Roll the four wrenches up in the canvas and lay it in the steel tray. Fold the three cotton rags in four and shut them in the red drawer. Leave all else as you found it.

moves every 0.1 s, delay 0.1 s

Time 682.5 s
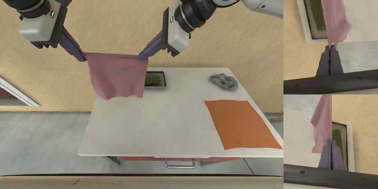C551 R501560339444577531511470595002e606519287 L447561339505594533500533406002e383519278 E500552

R502523498497499500500 L500524497496500500500
R502523494496499500500e502507500 L500523493496500500500e498505499
R501523489495499499500 L500522489495500500500
R501523484495499499500 L500521484494501500500
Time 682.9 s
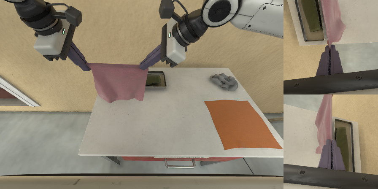C551 R501570336443578526509475596002e607523287 L447571337505596527500527404002e382523278 E500552

R501521482495498499500 L499521482494501500500
R501520481495498500500 L499520481495500500500
R500519481495499500500 L499518480495500500500
R500519480494499499500 L500517480494500500500
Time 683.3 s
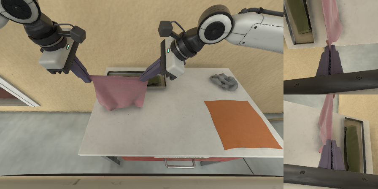C551 R501578328442580519507482598002e609527287 L447579329505598520499520402002e380526276 E500552

R501517479494498499500 L500517479493500500500
R501516478494498499500 L499516478493500500500
R501516478495498500500e504503497 L499515478494500500500
R500515478495498500500 L499514478494500500500
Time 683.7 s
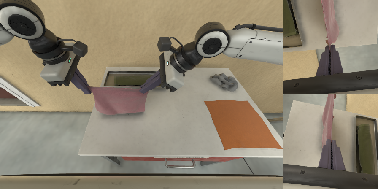C551 R501586319442581511504490599002e610530286 L446587320505599511499511401002e379529275 E500552

R500515478494498499500 L500514477494500500500
R501515477494498499500 L500514477494500500500
R500515477493498500500 L500514477493500500500
R500514477492498500500 L500514477492501500500e499502498
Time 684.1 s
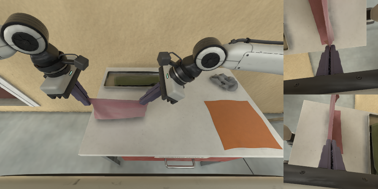C551 R501592309442582502501499600002e611533285 L447593310505600501499502400002e377531273 E500552

R501514477492498499500 L499514477492501500500
R501513477493497500500 L499513477492500499500
R500513477493497500500 L500512477491500500500
R500513477492498500500 L500512477491500500500
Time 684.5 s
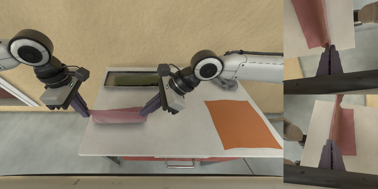C551 R501597299442581491498510600002e612536285 L446598300505599489499489401002e376533272 E500552

R500513476492498499500e499504501 L500513477492500500500
R500512477493497500500 L499512476493500500500
R501511478494497500500 L500511478493500500500
R501510480494498500500 L500510480494500500500
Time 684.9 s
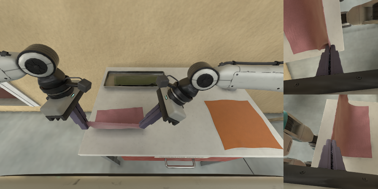C551 R501602289442579480494520598002e612539284 L446604290505597478499478402002e376535271 E500552

R501508484495499499500 L500508484495500500500
R500506488496499499500 L499505489496500500500
R500503494 L500502494
L500501498
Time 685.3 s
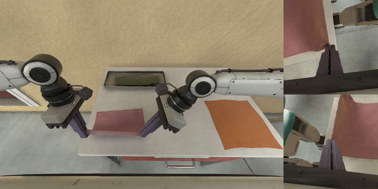C551 R501605284443578475493526596002e612541284 L446606284505596473499473404002e375537271 E500552

hold
hold
hold
R500500504499499500500 L499499503499500500500
R500500508498499500500 L499500506498500500500
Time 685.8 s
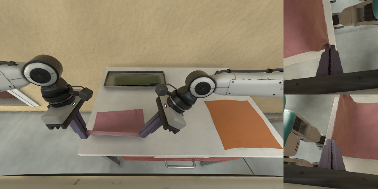C551 R501605285443578474493526596002e611541285 L446606285505596472499472404002e375537271 E500552

R499501513497499500500 L498501509497500500500
R499501516497498500500 L498501511496501500500
R499501518497498499500 L497502513495501500500e506498509
R498501520496498499500 L497503514495500500500
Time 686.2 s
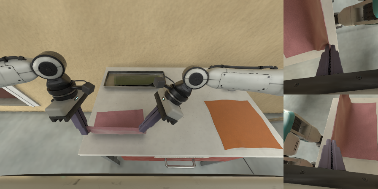C551 R500605290444577470490530595002e609543286 L446607288504594467498468405002e377537273 E500552

R498502519496498499500 L498504515496499500500
R499503519497498499500 L498505514496499500500
R499504519497498499500e486501509 L497505515496500500500
R498507519497498499500 L497507516497499501500
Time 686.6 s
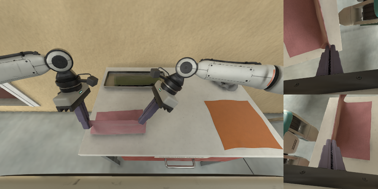C551 R499607300446575463487536592002e602545291 L444609296505592460499460408002e381538278 E500552

R499510519497499499500 L497509516497499501500
R499511518497499499500 L498510516496499500500
R499512517497498499500 L498511515496499500500
R499513517497498498500 L497511515497499501500
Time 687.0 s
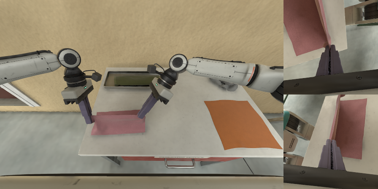C551 R499611307447574459486540590002e597548293 L444613302505589455500455411002e385540282 E500552

R499512517498498498500 L497511515497499501500
R499512517498498498500 L498511515496499501500
R499513517497497498500 L498512515496499501500
R499514516497497498500 L498513515497498501500
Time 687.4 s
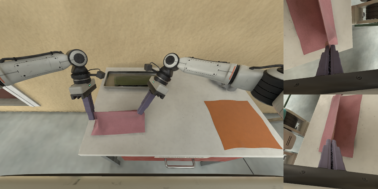C551 R498616314450573454484545588002e589551297 L443618308505586450502450414002e390543287 E500552

R499515515498497498500 L497513514497498501500
R500515514498497498500 L498513512496499501500
R500515512497498498500 L498514510497500501500
R501515510498499498500 L498514509498500501500
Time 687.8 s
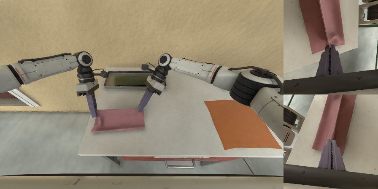C551 R497623321454571447481550584002e574556300 L442624314505583445504444417002e399548292 E500552

R501512508499499498500 L498512507498500500500
R501509506499499498500 L499509505
R501506503 L499505503
L499502501500500501500
